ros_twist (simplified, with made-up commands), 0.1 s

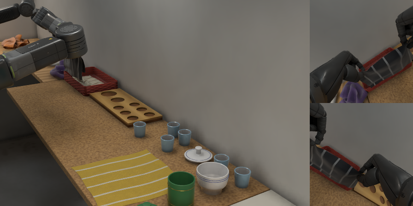R 615 38 199, 25 5 -97, 95 -20 23, 0, tips 15 34 124, 17 47 124, 6 45 63, -10 43 56, -22 42 51. L 661 206 210, 17 -19 -97, -91 36 -23, 0, tips 12 -39 124, 18 -51 124, 6 -45 63, -10 -43 56, -22 -42 51. Base. Camera -380 -1375 602, 68 65 -35, 69 -72 0

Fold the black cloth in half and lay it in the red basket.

right_twist: {linear: {x: 0.115, y: 0.010, z: 0.002}, angular: {x: -0.01, y: -0.27, z: -0.01}}
right_gripper: {position: 0.000}
right_thumb: {thumb_x: 0.000, thumb_y: 0.000, thumb_z: 0.000}
right_index: {index_x: 0.000, index_y: 0.000, index_z: 0.000}
right_middle: {middle_x: 0.000, middle_y: 0.000, middle_z: 0.000}
right_ring: {ring_x: 0.000, ring_y: 0.000, ring_z: 0.000}
right_little: {little_x: 0.000, little_y: 0.000, little_z: 0.000}
left_twist: {linear: {x: 0.129, y: 0.004, z: 0.000}, angular: {x: -0.06, y: -0.24, z: 0.00}}
left_gripper: {position: 0.000}
left_thumb: {thumb_x: 0.000, thumb_y: 0.000, thumb_z: 0.000}
left_index: {index_x: 0.000, index_y: 0.000, index_z: 0.000}
left_middle: {middle_x: 0.000, middle_y: 0.000, middle_z: 0.000}
left_ring: {ring_x: 0.000, ring_y: 0.000, ring_z: 0.000}
left_little: {little_x: 0.000, little_y: 0.000, little_z: 0.000}
cmd_vel: {linear: {x: 0.000, y: 0.000}, angular: {z: 0.00}}
